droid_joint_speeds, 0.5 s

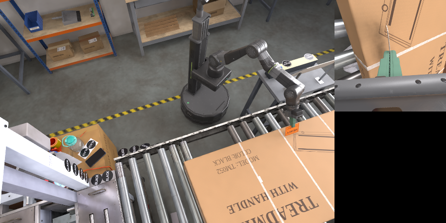R joints 11 50 44 -14 52 -67, 807 -259 945, 53 -30 -80, 69 -39 60, 0. Torso joints 283. Base. Camera 664 -1189 2158, -38 34 -86, 74 67 -6

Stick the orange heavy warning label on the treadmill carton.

[-0.03, 0.10, -0.02, 0.04, 0.07, 0.02, 1.00, 0.000, 0.000, 0.000, 0.000]
